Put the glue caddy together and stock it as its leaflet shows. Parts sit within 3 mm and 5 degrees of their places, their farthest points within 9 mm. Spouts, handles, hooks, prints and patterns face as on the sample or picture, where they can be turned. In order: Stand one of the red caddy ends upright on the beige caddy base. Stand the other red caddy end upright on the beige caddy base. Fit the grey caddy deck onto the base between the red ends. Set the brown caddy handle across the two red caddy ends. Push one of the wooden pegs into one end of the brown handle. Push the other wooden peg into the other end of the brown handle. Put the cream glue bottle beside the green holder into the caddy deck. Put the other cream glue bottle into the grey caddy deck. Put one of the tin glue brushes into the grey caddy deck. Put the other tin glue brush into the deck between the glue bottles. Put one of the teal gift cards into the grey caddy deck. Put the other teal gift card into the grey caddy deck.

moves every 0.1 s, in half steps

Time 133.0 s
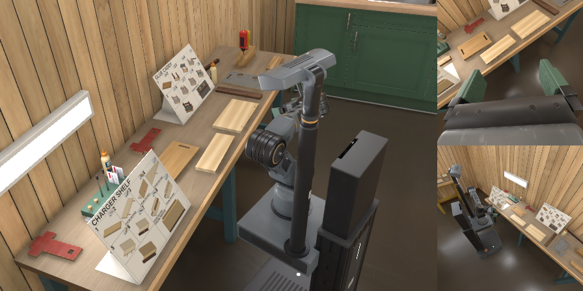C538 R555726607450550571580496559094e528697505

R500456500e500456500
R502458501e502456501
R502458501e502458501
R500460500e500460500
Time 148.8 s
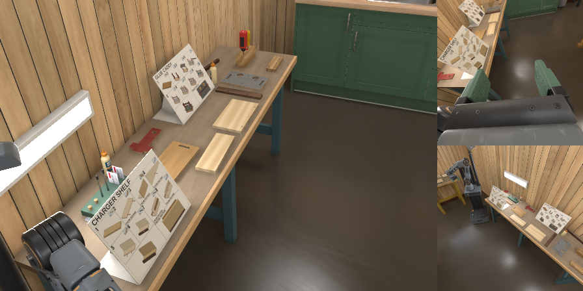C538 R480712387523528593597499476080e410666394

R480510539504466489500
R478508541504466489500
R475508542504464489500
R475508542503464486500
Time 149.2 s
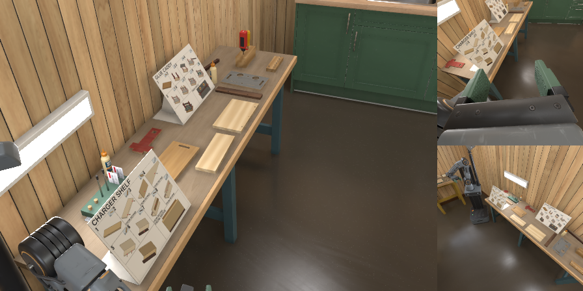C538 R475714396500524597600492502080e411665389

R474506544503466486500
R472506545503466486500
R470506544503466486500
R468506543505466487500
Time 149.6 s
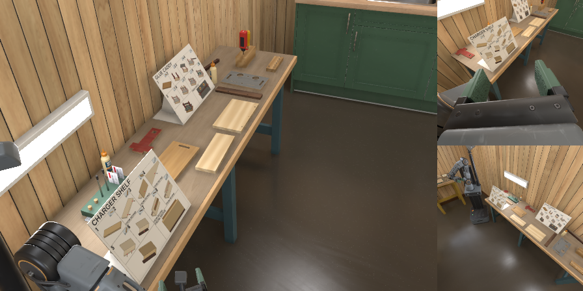C538 R470716406478523595595482527080e410665386

R467504545505466487500
R465504544503466486500
R463504544504468484500
R462504543504468484500
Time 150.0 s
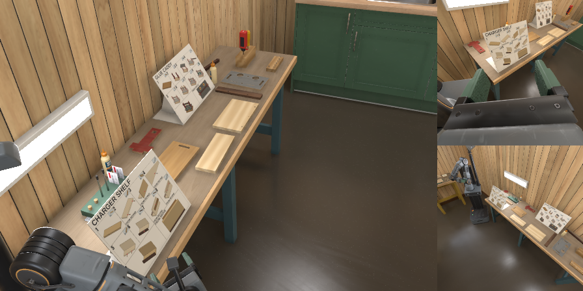C538 R462717415457523587583471548080e409665382

R462504543507468483500
R460504542507468483500
R457504543507468483500
R453504544507468483500
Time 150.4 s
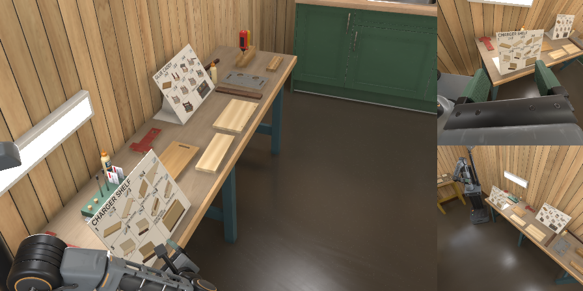C538 R453718425440526576565460565080e408665378

R453506544509470482500
R451506543509470482500
R448506544509470482500
R446508543509470482500
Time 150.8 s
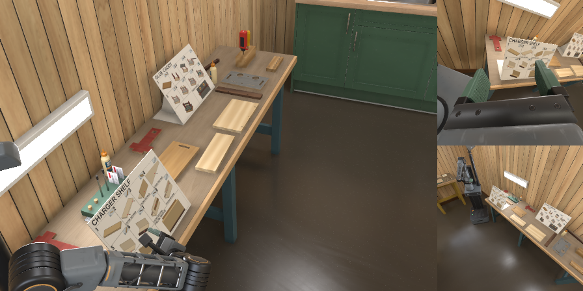C538 R442719434428530562543448574080e409665372

R447508541511472483500
R454506535510476485500
R460506530510480487500
R470504522508486490500
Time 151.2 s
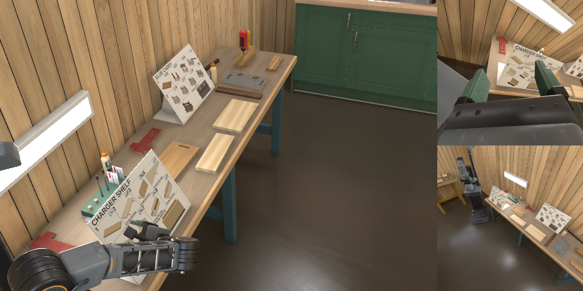C538 R432721442421534550522439576080e413665369

R478504517506492491500
R490502509502496494500
hold
hold
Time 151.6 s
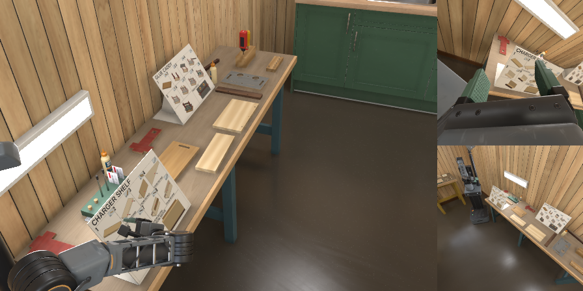C538 R429721444420536548516436576080e414665368

hold
hold
R487502510503494497500
R473504519507488492500
R459508529509480488500
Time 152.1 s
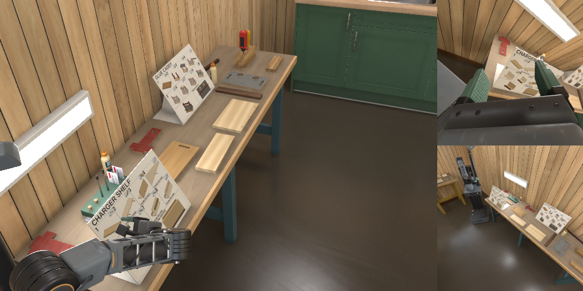C538 R426722446419537545511434575080e415665368

R447510535512476485500
R439512540514474482500
R436512543516472481500
R433514544516472481500
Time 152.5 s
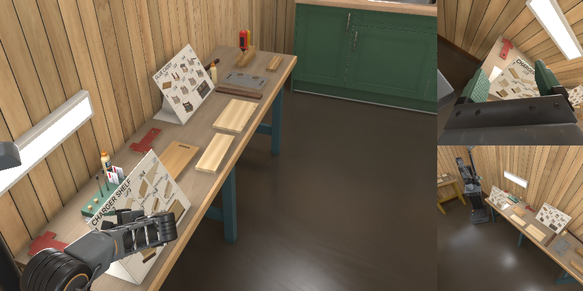C538 R414724455416544533489427568080e421664370

R433516544518472481500
R433518544518472481500
R433518544519472479500
R433520544521472480500
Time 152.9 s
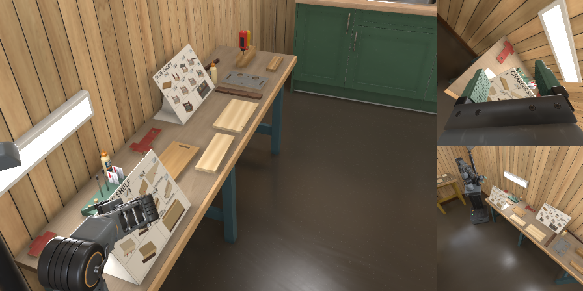C538 R399728464417552522466423553080e425663379

R431520544520472482500
R433522544520474482500
R433526544522474483500
R435528545522474483500
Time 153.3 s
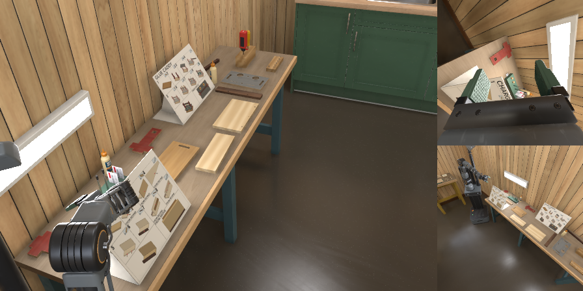C538 R384732473421560514447422533080e425664390

R436530543522474483500
R437534544522474483500
R437536544522472483500
R441540546523472485500
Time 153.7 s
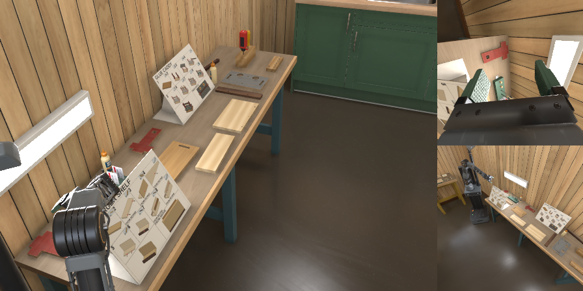C538 R370739482427568509433426509080e421667403

R444544544523474485500
R448548544524474484500
R451552543524474484500
R455558543523474485500
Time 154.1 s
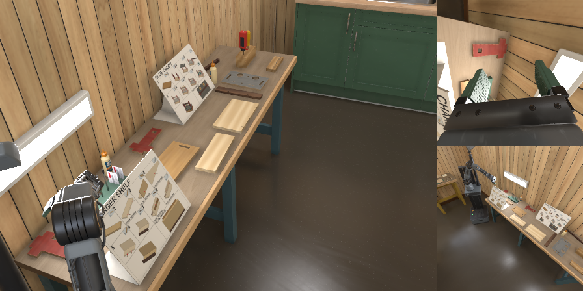C538 R359749491433574507426435483080e415673416

R458562541523474485500
R460566540525472486500
R465568540524472488500
R468572537524474488500
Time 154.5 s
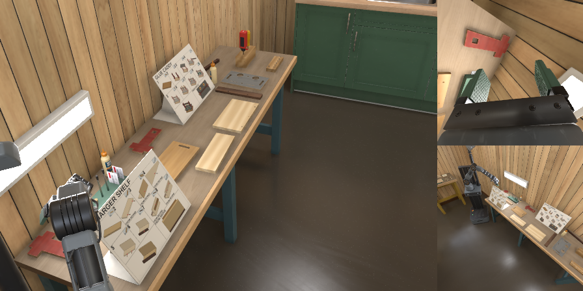C538 R350763500440579507426447458080e407682427

R471572536524474488500
R472572534524472488500
R473574535524472488500
R475574531524472488500
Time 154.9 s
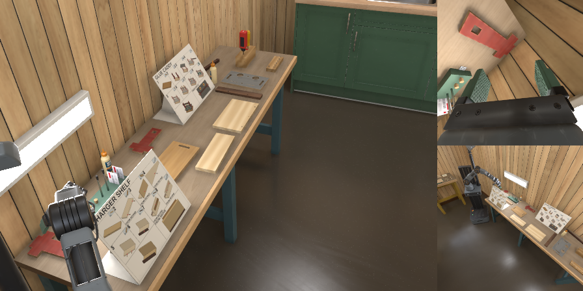C538 R344779507445583509433463436080e401693436

R477572530523474490500
R481568527525472491500
R482566523524472492500
R481562521524472492500
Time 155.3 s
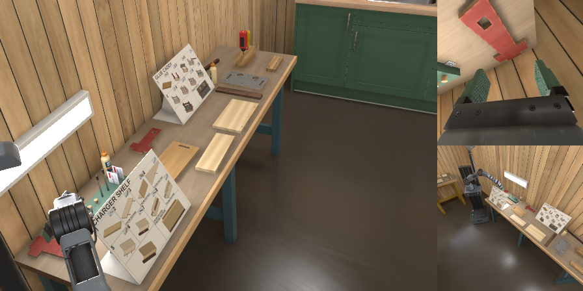C538 R339793513449585513446480418080e396704442

R483558517523474492500
R486546514522476494500
R490536509519480495500
R491524505514484497500
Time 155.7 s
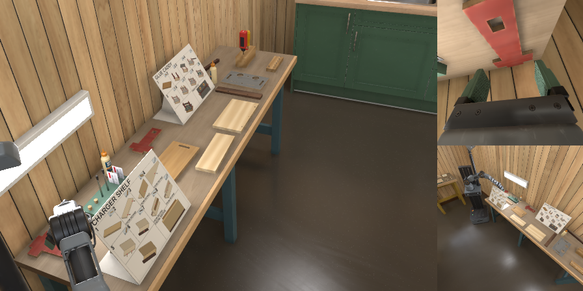C538 R336804516450585518461496408080e393713445

R494516504509490499500
R497508501504494500500
hold
hold
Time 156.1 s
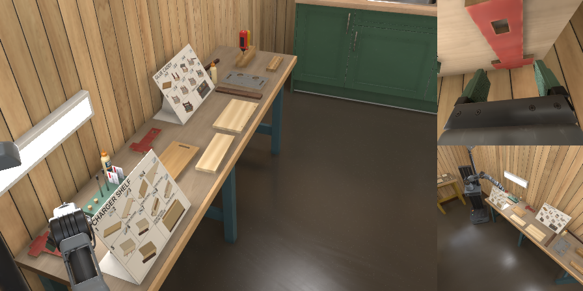C538 R335806516450585519466501406080e392715445

R492512503
R484526507
R477538508
R475540509
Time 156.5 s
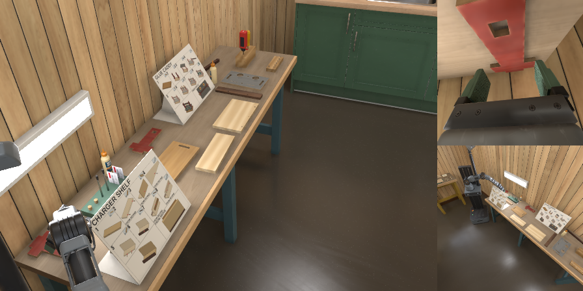C538 R332811517450585518466501406080e390720447

R479540509
R483536506
R488528504
R490520503
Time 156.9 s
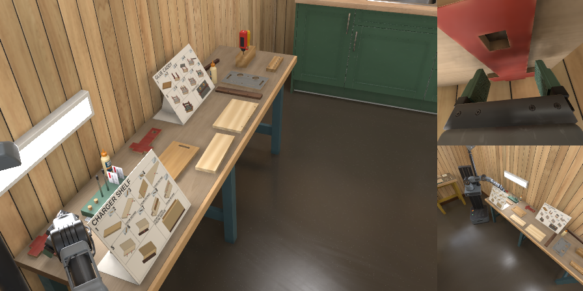C538 R328818519450585518466500406080e388729448

R495510502
hold
hold
R502498501500500500460
R502500501500500500460
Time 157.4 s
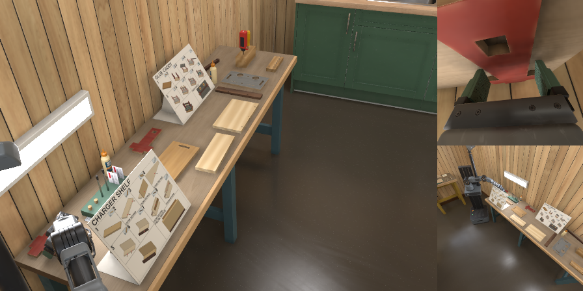C538 R328820519450585518466500406080e388731448

R500500500500500500460
R500500500500500500460
R500498500500500500460
R500498500500500500460
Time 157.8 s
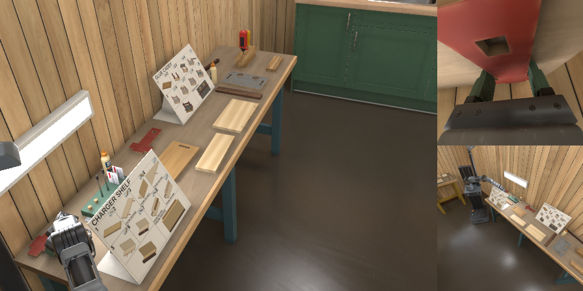C538 R328820519450585518466500406060e388731448

R500498500500500500490
R500498500500500500490
R500500500500500500490
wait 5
R501480498
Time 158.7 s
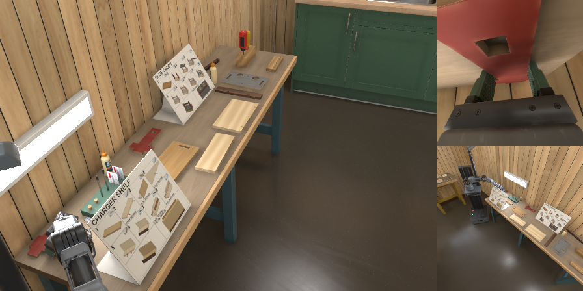C538 R327820519450585518466500406060e388731448

R501460498
R500446500500502500500
R500446500497506501500
R500450500491514505500
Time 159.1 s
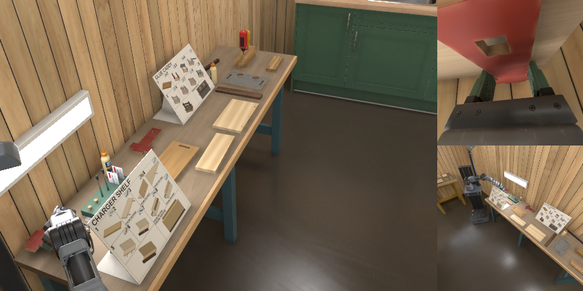C538 R327810519450585519464500407060e388724447

R502456501488522508500
R504460500484528509500
R504458501483530510500
R504460500483530510500
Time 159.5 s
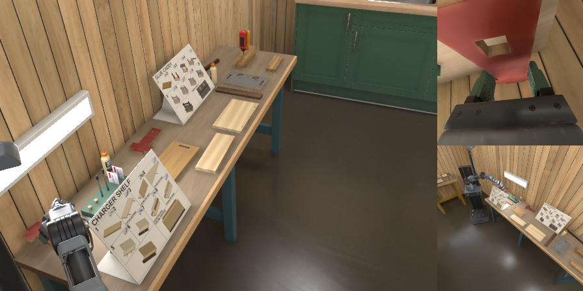C538 R328801519449584519448487416060e390717445

R506462500483530510500
R506462500483530510500
R506462502483530510500
R508464501483530510500
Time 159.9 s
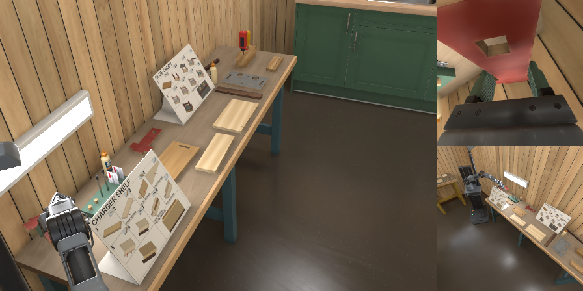C538 R329794519447582521432473432060e392711444

R510464502482530512500
R510466502482530512500
R509466504482530512500
R508466501483530510500
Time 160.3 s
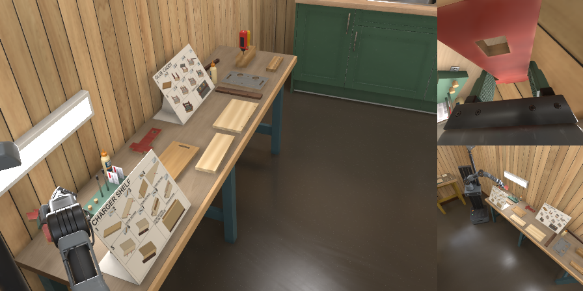C538 R331786520444580522422459453060e394706442

R510466502483530510500
R510466502482530512500
R510468502481528514500
R510466502482528512500
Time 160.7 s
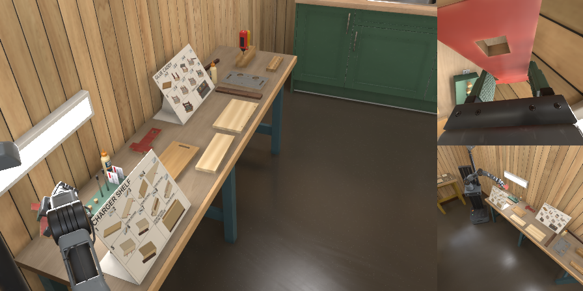C538 R333779520442578524419447476060e396702441

R511468500482528512500
R510466502482530512500
R512468503481530514500
R512468503483528515500
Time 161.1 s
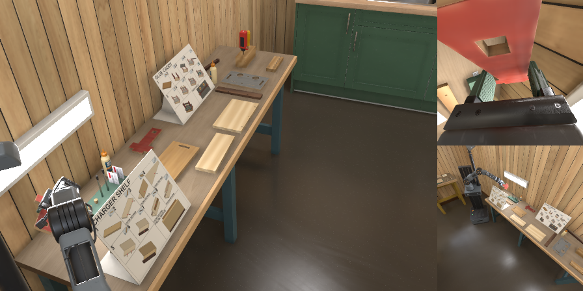C538 R335773521440576526422438502060e398697439

R512468503483528515500
R512468503482528512500
R510470502482528512500
R510472502487524512500
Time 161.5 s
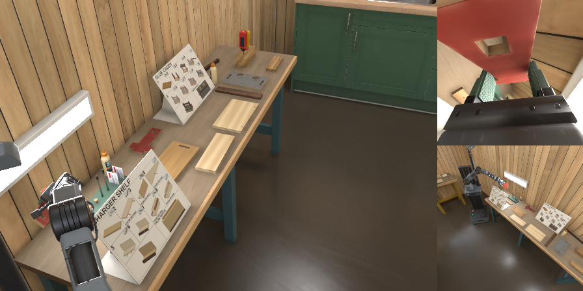C538 R338766521438573529431432525060e400694436

R508478501489520511500
R506482500491514507500
R504488501493510506500
R502494501497506503500
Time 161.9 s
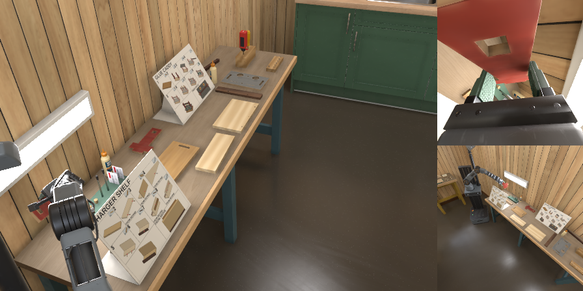C538 R339762522438572531439430538060e402691435

hold
hold
R503492499497504503500
R506486500493512506500
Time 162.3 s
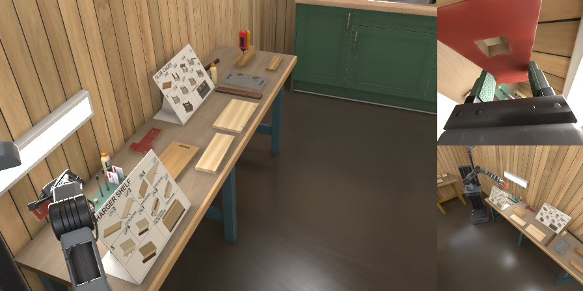C538 R339762522437571532441430540060e402691435

R510478502489520511500
R510474502486524514500
R512470503483526515500
R512468503483528515500
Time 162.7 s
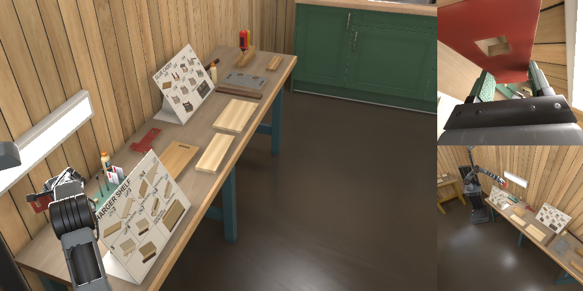C538 R341757522437569535455430556060e404688433

R514466503483530515500
R514466503483530517500
R514468503484528518500
R514470503484528518500
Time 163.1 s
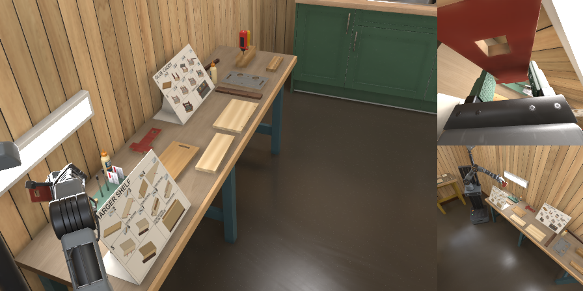C538 R344750523436566540477434571060e406685430

R513468501484530518500
R513468501484530518500
R514468501484528518500
R514468503484528518500
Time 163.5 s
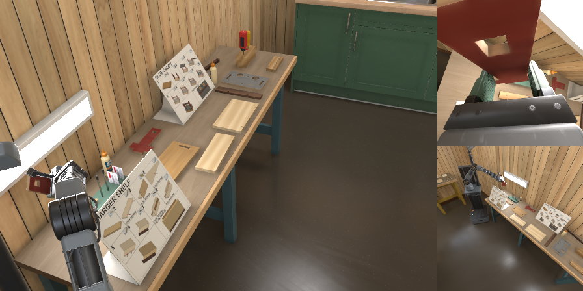C538 R347743523437563546501442581060e408681426

R514468503484528518500
R514468501484530518500
R516470502486530518500
R516470502486528518500
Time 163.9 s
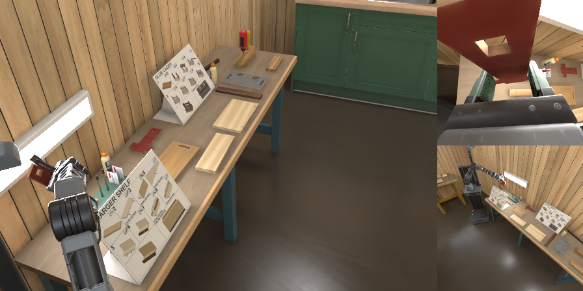C538 R350737524440560552526453584060e409678423

R516470502486528520500
R516468504486530520500
R516470502488530519500
R514470501488528519500
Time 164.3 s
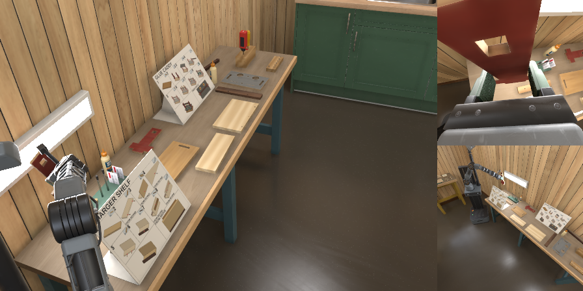C538 R353731524442558558547466581060e411676419

R515472500487528521500
R517472500487528521500
R517472500487528521500
R517472500487526521500
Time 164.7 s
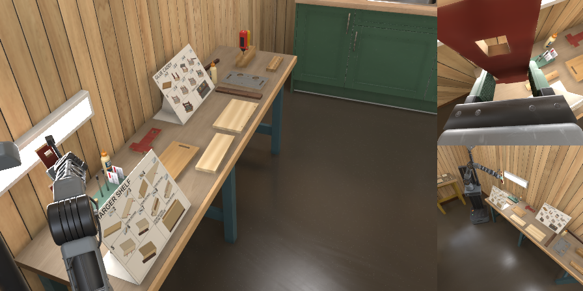C538 R357725525447555565569484570060e412673416

R514476501490522520500
R513482501492520516500
R511486500495516513500
R507488498496510509500
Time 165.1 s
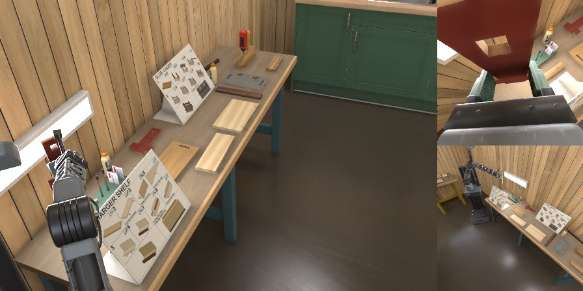C538 R359721525450552569580497560060e413672413

hold
hold
R500500500500500500500
hold
R500498500
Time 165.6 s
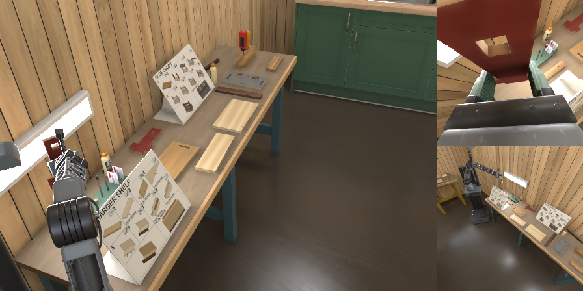C538 R360720525450552569581499559060e413672413

B502500501
B505500502
B508500503
B512500504
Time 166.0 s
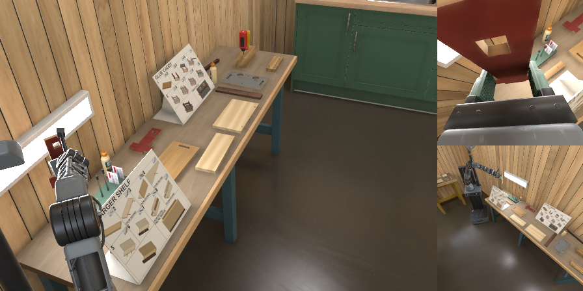C538 R361720526450552569581499559060e415672414

B515500505
B519500507
B522500508
B526500509
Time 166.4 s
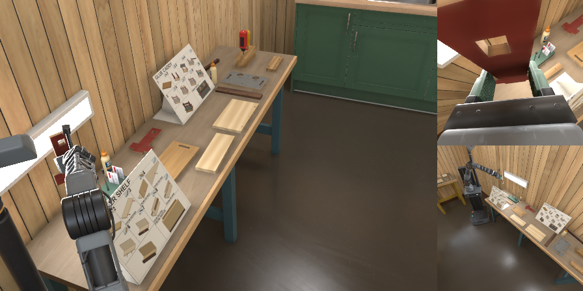C538 R364720530449552568580499561060e420672419

B529500510
B533500511
B536500512
B538501513
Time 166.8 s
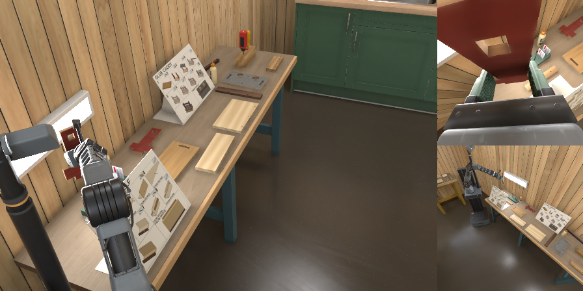C538 R371720537446552566578499563060e429672427

B541501514
B545501514
B548501514
B550501516
